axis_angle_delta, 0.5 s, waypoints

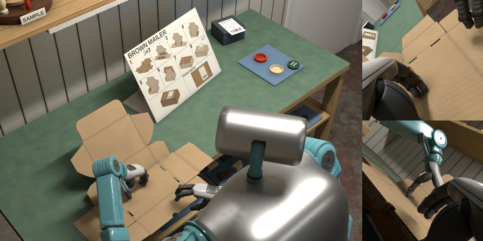R 391 -34 793, 52 37 -77, 62 45 64, 52, tips 15 13 124, 21 80 126, 4 80 126. L 544 58 797, 1 1 -100, -22 98 0, 55, tips 15 -12 124, 21 -82 125, 4 -82 125. Base. Camera -405 668 2197, 55 -47 -69, -66 -75 -1

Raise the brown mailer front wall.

right position: 2.0 0.2 0.0; rotation: 1.00 0.06 0.01 0.7; gripper: 5.2; thumb: 0.0 -0.1 0.0; index: 0.0 0.0 0.0
left position: -0.3 0.3 -1.7; rotation: 0.89 0.46 -0.03 1.7; gripper: 6.0; thumb: 0.1 0.2 0.0; index: -0.1 -0.3 0.1; middle: 0.0 -0.3 0.2
base: 0.0 0.0 0.0
